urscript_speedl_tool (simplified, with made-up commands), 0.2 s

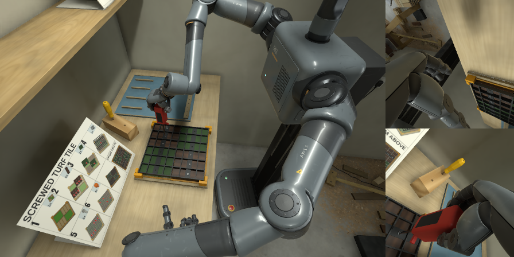R -150 631 633, 9 97 24, -95 1 32, 35, tips 16 20 123, 26 72 125, 6 72 124, -14 43 57. L -47 689 192, -2 24 97, -77 -63 14, 94, tips 17 8 123, 29 -101 125, 6 -103 125, -13 -40 67. Base. Camera 1726, 0 77 63, 100 0 0

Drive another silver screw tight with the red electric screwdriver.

right: speedl(in_tool([0.001, 0.001, 0.002, 0.00, 0.00, 0.00]), a=5)
right: rq_move(202)
right: set_thumb([0.000, 0.000, 0.000])
right: set_index([0.000, 0.000, 0.000])
right: set_middle([0.000, 0.000, 0.000])
right: set_ring([0.000, 0.000, 0.000])
left: speedl(in_tool([0.000, 0.000, 0.000, 0.00, 0.00, 0.00]), a=5)
left: rq_move(5)
left: set_thumb([0.000, 0.000, 0.000])
left: set_index([0.000, 0.000, 0.000])
left: set_middle([0.000, 0.000, 0.000])
left: set_ring([0.000, 0.000, 0.000])
set_base([0.000, 0.000, 0.00])
